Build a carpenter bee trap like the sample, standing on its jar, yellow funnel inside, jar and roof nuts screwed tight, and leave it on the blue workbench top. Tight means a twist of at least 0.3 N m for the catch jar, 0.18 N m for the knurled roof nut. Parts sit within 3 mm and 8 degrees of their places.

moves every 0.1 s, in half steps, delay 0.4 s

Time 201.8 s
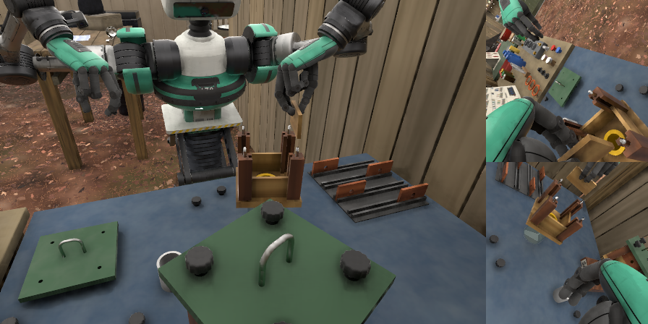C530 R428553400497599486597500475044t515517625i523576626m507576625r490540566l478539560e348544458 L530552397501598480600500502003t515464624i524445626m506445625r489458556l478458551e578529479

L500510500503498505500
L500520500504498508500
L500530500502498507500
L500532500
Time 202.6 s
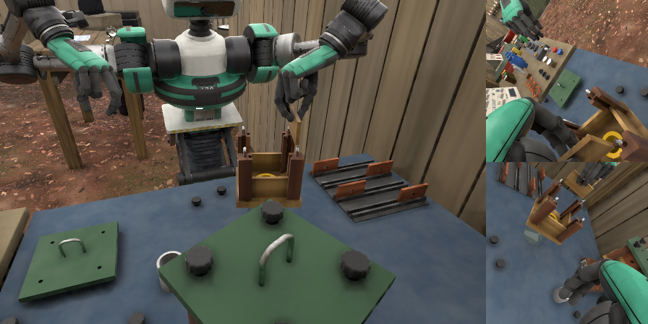C530 R428553401497599486597500475044t515517625i523576626m507576625r490540566l478539560e348544458 L529556397497598481600504503003t515464624i524445626m506445625r489458556l478458551e579532479

hold
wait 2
L500500500
L500502500
L500506500
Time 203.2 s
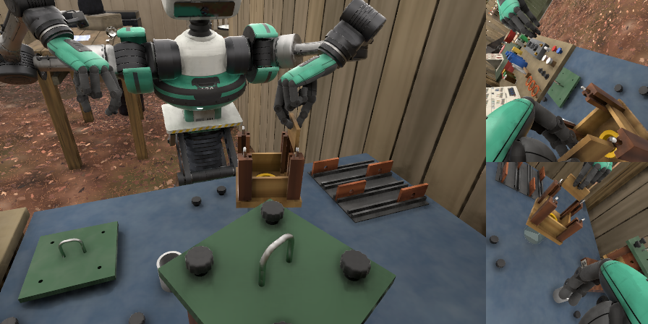C530 R428553401497599486597500475044t515517625i523576626m507576625r490540566l478539560e348544458 L529559397496598481600504503003t515464624i523446626m506445625r490457556l478458551e580533480

L500510500
L500512500
L500510500
hold
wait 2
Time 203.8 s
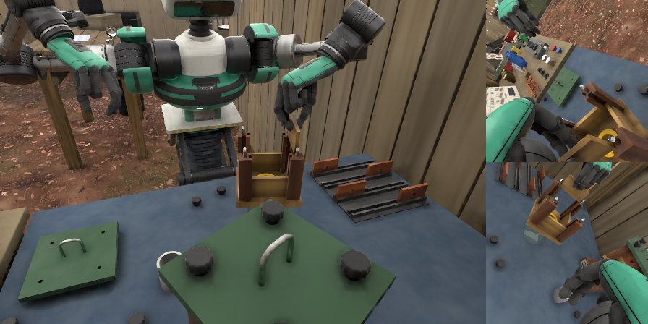C530 R428553401497599486597500475044t515517625i523576626m507576625r490540566l478539560e348544458 L529560397496598481600504503003t515464624i523446626m506445625r490457556l478458551e580534480

L499522502
L499544502e506512502
L500556500e506514502
L500558500
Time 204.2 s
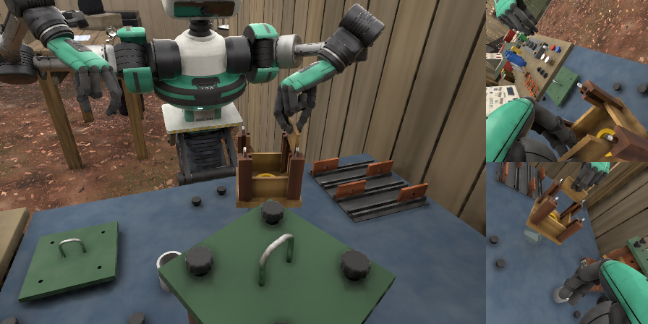C530 R428553401497599486597500475044t515517625i523576626m507576625r490540566l478539560e348544458 L529561397496598481600504503003t515464624i523446626m506445625r490457556l478458551e580534480

L499560502
L500556500501500498500
L500552500
L499546502
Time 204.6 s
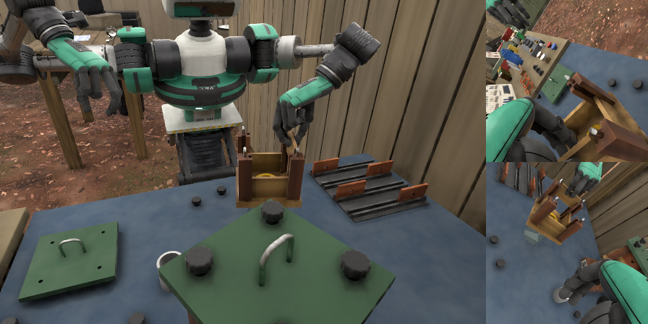C530 R428553401497599486597500475044t515517625i523576626m507576625r490540566l478539560e348544458 L529571397496598481600504503003t515464624i523446626m506445625r490457556l478458551e581537481

L499528502
L500508500
hold
hold
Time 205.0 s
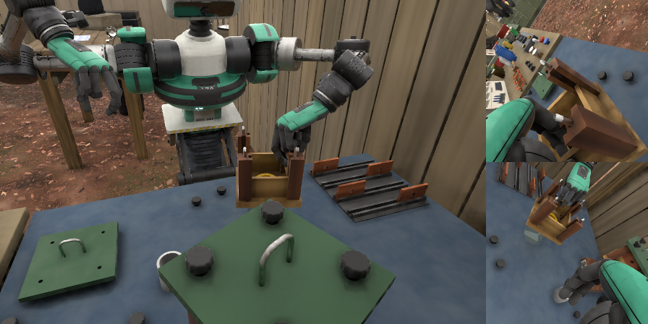C530 R428553401497599486597500475044t515517625i523576626m507576625r490540566l478539560e348544458 L529583397497598482600503503003t515464624i523446626m506445625r490457556l478458551e582542481

Lt501491497i499506498m500504498
Lt500497499i500502499m500501499
Lt500501500i500499500m500499500
L500496500t500501500i500498500m500499500
L500474500t500502500i499498500m500498500e498482499
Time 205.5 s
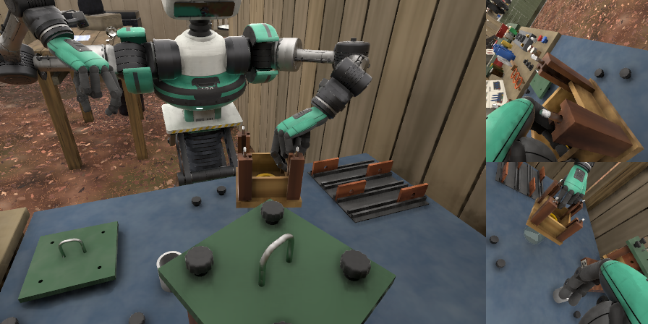C530 R428553401497599486597500475044t515517625i523576626m507576625r490540566l478539560e348544458 L529585397497598481600503503003t514464624i523446626m506445625r490457556l478458551e582543481

L500446500t500502500i500498500m500497500
L499422502t500505500i500493500m500494500r500501501l500501501
L499414502t501507500i500490500m500491500r500500503l500500503
L503414503500496500500t501505500r500501504l501502505e492466497
L511426506500488500500i500496500r500503504l501501503e500466513
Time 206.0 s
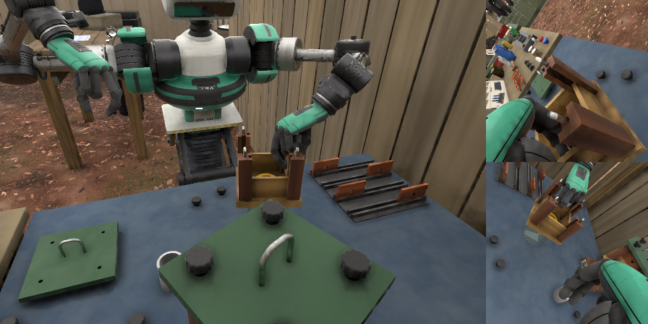C530 R428553401497599486597500475044t515517625i523576626m507576625r490540566l478539560e348544458 L529581397497598481600503503008t514466624i523443626m506443625r490457556l478458551e582542481

L527452513500470500500r500502504l501502504
L543482523500452500500r500502504
L551498525501442498500r500500502
L552498526501440498500r500500502l500500502
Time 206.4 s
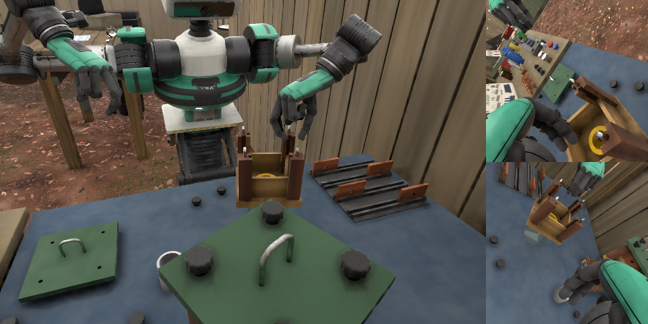C530 R428553401497599486597500475044t515517625i523576626m507576625r490540566l478539560e348544458 L530564397498598481600503505023t515472624i523434626m506434625r490458560l478460555e581536481

L551500525500440500500
L549502525500440500500r500500502e518494565
L547504524501440498500
L547506524501440498500
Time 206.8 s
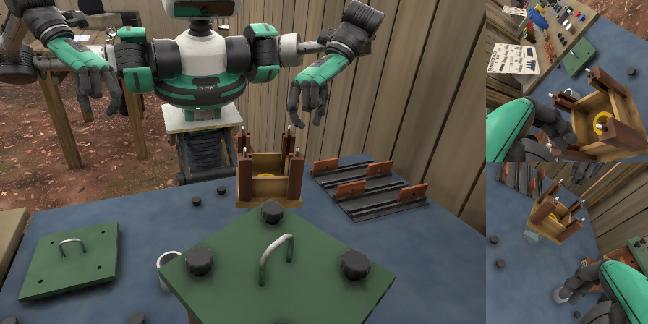C530 R428553401497599486597500475044t515517625i523576626m507576625r490540566l478539560e348544458 L539560402505598482592502540024t515473624i523433626m506433625r490460564l479461558e586533491

L544514521500440500500
L542520520500442500500
L549538523503444499500
L557556525503444499500
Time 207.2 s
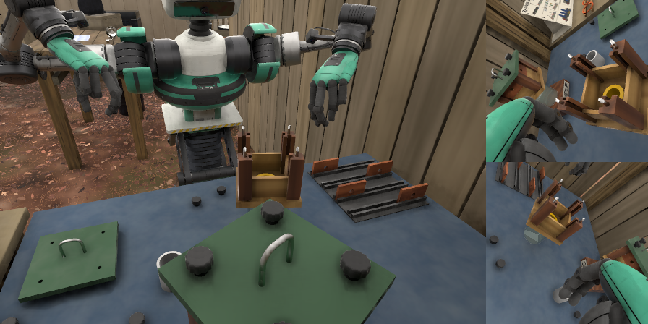C530 R428553401497599486597500475044t515517625i523576626m507576625r490540566l478539560e348544458 L550561407514598486565502576024t515473624i523433626m506433625r490460566l478461560e591532505

L555576525503448499500
L547590522501452498500
L542598520501454498500e505522516
L539598517502456501500e502516507
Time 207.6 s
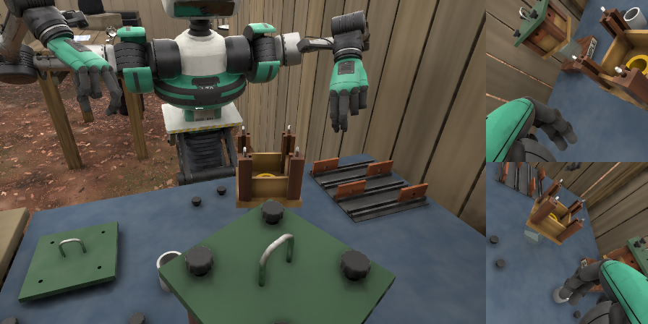C530 R428553401497599486597500475044t515517625i523576626m507576625r490540566l478539560e348544458 L561567412519598494528501596024t515473624i523433626m506433625r490460566l478461560e592534513

L537594517502458501500e502512501
L533588515501462498500e501514496
L520572509501476498500
L508554503500490500500
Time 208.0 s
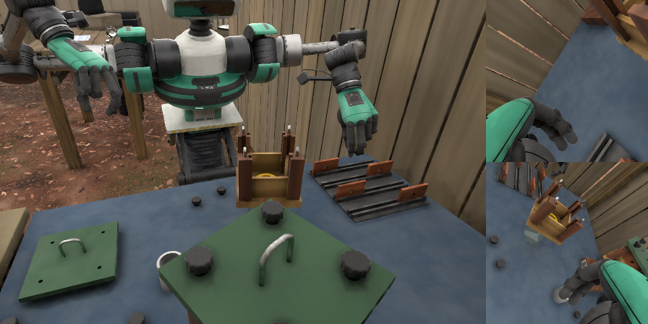C530 R428553401497599486597500475044t515517625i523576626m507576625r490540566l478539560e348544458 L571586417520598501492500600024t515473624i523433626m506433625r490460566l478461560e594540519

L502528501
L499508502
L499500502
hold
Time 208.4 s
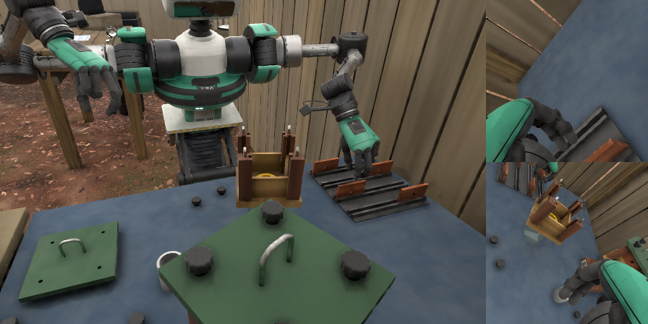C530 R428553401497599486597500475044t515517625i523576626m507576625r490540566l478539560e348544458 L577604419519598507470500595024t515473624i523433626m506433625r490460566l478461560e594543518

L500502500
L500516500500498500500
L499530502500496500500
L500536500
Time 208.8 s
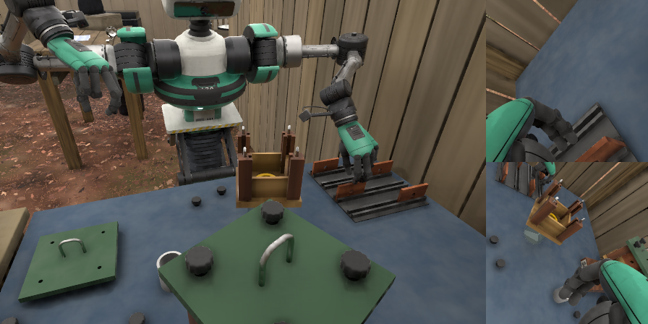C530 R428553401497599486597500475044t515517625i523576626m507576625r490540566l478539560e348544458 L577606419519598506469500595024t515473624i523433626m506433625r490460566l478461560e594544518

L500532500500498500500
L500520500
hold
hold
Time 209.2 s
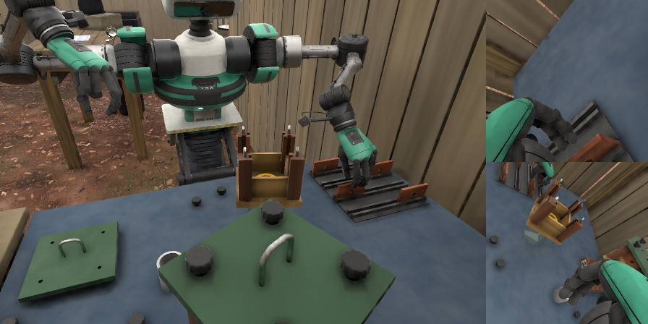C530 R428553401497599486597500475044t515517625i523576626m507576625r490540566l478539560e348544458 L577610420519598507468500595024t515473624i523433626m506433625r490460566l478461560e594544517

hold
Lt500495500i500507500m500505500
hold
Lt500495500i500507499m500505500
Lt500495500i500507499m500505500
Lt500496500i500506500m500505500
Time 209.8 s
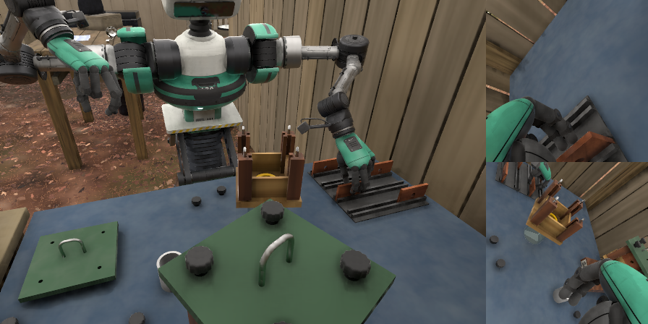C530 R428553401497599486597500475044t515517625i523576626m507576625r490540566l478539560e348544458 L577614419519598507467500594024t515473624i523433626m506433625r490460566l478461560e594545516

Lt500495500i500505500m500505500
Lt500499500i500501500m500505500
Lm500505500
Lt500498499i500501499m500501499
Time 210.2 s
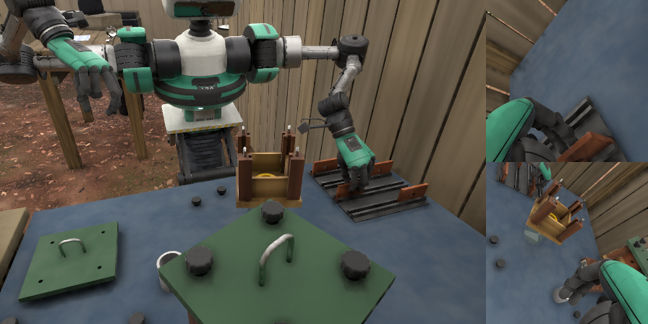C530 R428553401497599486597500475044t515517625i523576626m507576625r490540566l478539560e348544458 L577614419519598507467500594011t515467625i523442625m506440626r490460566l478461560e594545516

Lt500492498i500504499m500501499
Lt501488497i499506499m500503498r500499498l501499498
Lt501486496i498507498m500505497r500500497
L500486500m500506497r500500497l501499497
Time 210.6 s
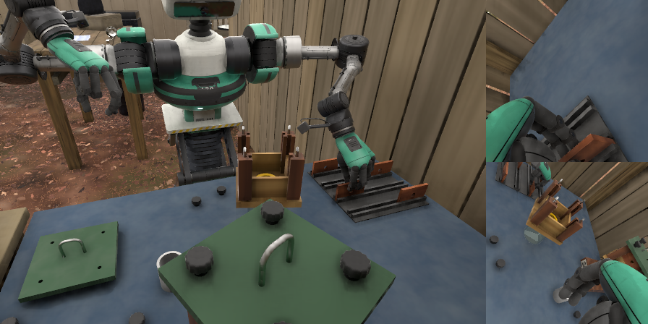C530 R428553401497599486597500475044t515517625i523576626m507576625r490540566l478539560e348544458 L577614419519598507467500594006t515466625i524445626m506445626r490460566l478461560e594545516

L500462500t501488496i498508497r500500497
L493442502r500500497l500500498
L482430502500502500500i499507497r500500497l500500498
L468422502500504500500
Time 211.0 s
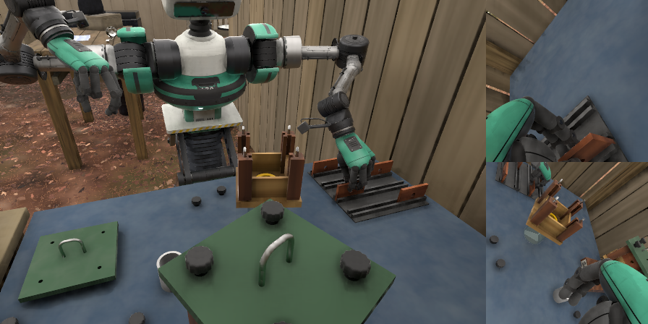C530 R428553401497599486597500475044t515517625i523576626m507576625r490540566l478539560e348544458 L577614419519598507467500594004t515464625i524445626m506445625r490460564l479460558e594545516

L458414501502506501500r500499497l500499498e499472491
L451410501502506501500e498468487
L451406502500504500500r500499498l500499498e493466483
L450408504500504500500
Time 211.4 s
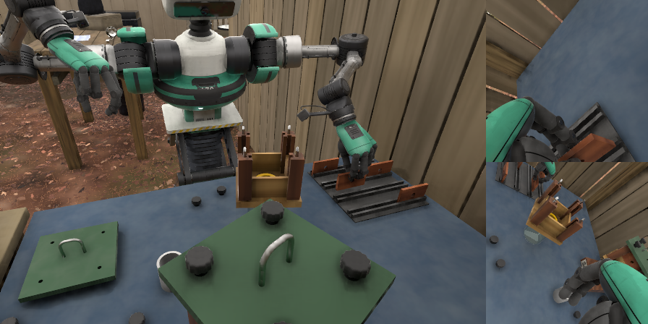C530 R428553401497599486597500475044t515517625i523576626m507576625r490540566l478539560e348544458 L575603420519598506468500595003t515464625i524446626m507445625r490460561l479460555e594544517

L451408502500506500500r500499498l500499498
L451408502502506501500
L449408500502504501500
L446412492500506500500t502488496r499498499e479450461
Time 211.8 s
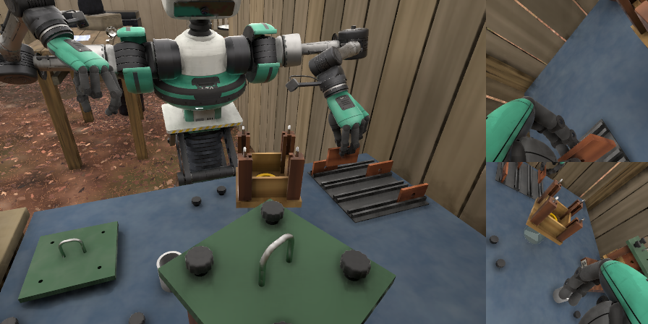C530 R428553401497599486597500475044t515517625i523576626m507576625r490540566l478539560e348544458 L566584420519598506471500596003t515464625i524446626m507445625r490459558l478459553e593538515

L441420482500506500500
L436434464500508500500
L432452445500512500500
L433472431500514500500
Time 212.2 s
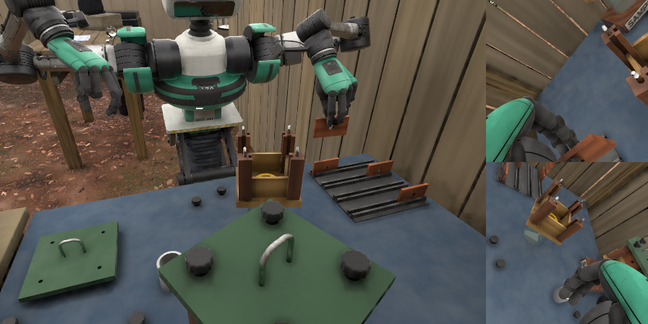C530 R428553401497599486597500475044t515517625i523576626m507576625r490540566l478539560e348544458 L555565421520598505475500597003t515464625i524446626m507445625r490458556l478458551e591530509

L435486423500514500500e453470427
L438496420500512500500
L439500418498512499500
L441502419497514501500
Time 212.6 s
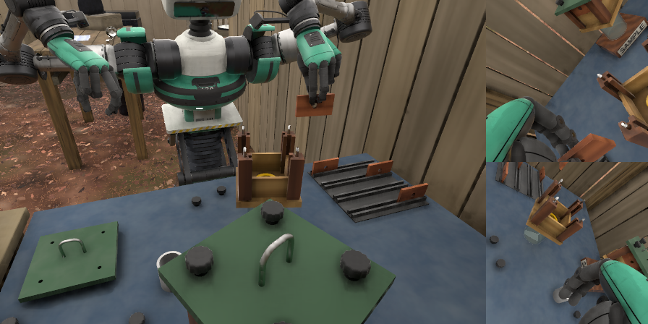C530 R428553401497599486597500475044t515517625i523576626m507576625r490540566l478539560e348544458 L541550413520598504481500598003t515464624i524446626m507445625r489457556l478458551e584520497

L445504425497514501500
L455510439498510499500
L467516455498506499500e467502468
L482514473
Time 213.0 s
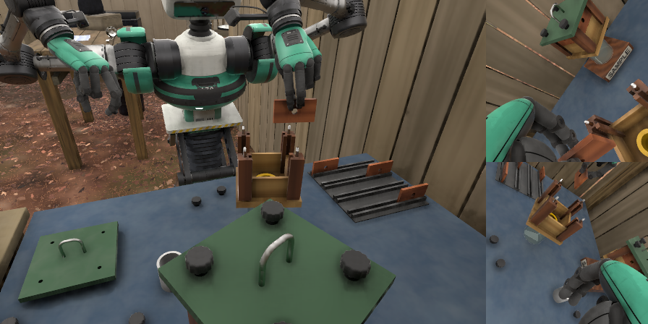C530 R428553401497599486597500475044t515517625i523576626m507576625r490540566l478539560e348544458 L527549397521598503490499600003t515464624i524446626m507445625r489457556l478458551e573515481

hold
L501502498
hold
hold
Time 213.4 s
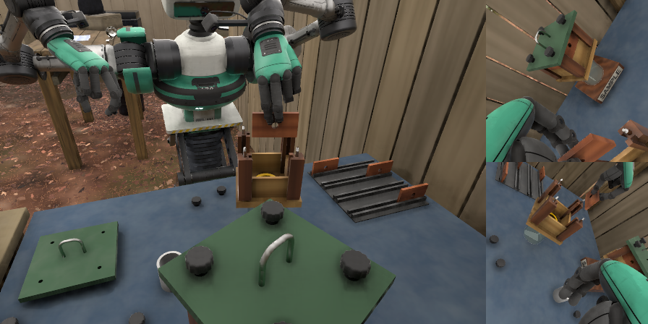C530 R428553401497599486597500475044t515517625i523576626m507576625r490540566l478539560e348544458 L517551383521598502498499600003t515464624i524446626m507445625r489457556l478458551e563516470

L503504499499496502500
L503510497501492503500
L503516497501492503500
L501522498
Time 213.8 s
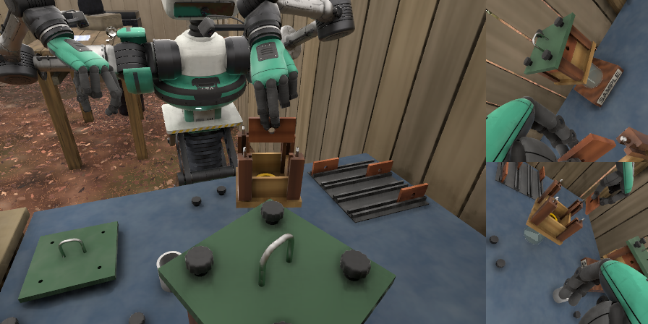C530 R428553401497599486597500475044t515517625i523576626m507576625r490540566l478539560e348544458 L516552382521598501498499600003t515464624i524446626m507445625r489457556l478458551e562516470

L500526500
L500526500
L500516500
hold
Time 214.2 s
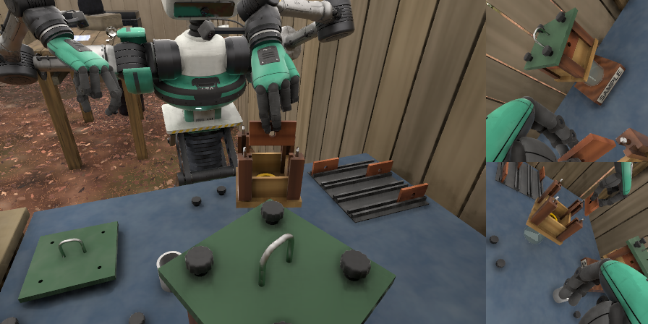C530 R428553401497599486597500475044t515517625i523576626m507576625r490540566l478539560e348544458 L517554381519598502494499600003t515464624i524446626m507445625r489457556l478458551e562517469

hold
hold
hold
L501500503501500498500
